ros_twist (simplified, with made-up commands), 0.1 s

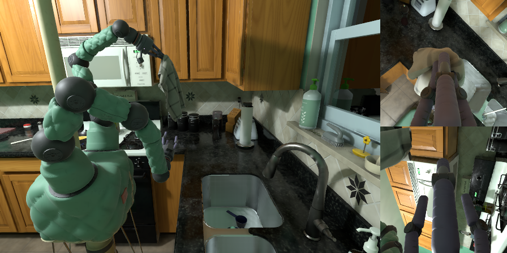R 338 280 446, 8 92 39, 53 29 -80, 58. L 321 367 870, 74 42 -53, 67 -36 65, 5. Camera 483 -767 842, -3 95 -30, 100 2 -2

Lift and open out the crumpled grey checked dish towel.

right_twist: {linear: {x: 0.030, y: 0.012, z: 0.112}, angular: {x: -0.16, y: -0.14, z: -0.41}}
right_gripper: {position: 0.058}
left_twist: {linear: {x: 0.000, y: 0.000, z: 0.000}, angular: {x: 0.00, y: 0.00, z: 0.00}}
left_gripper: {position: 0.000}
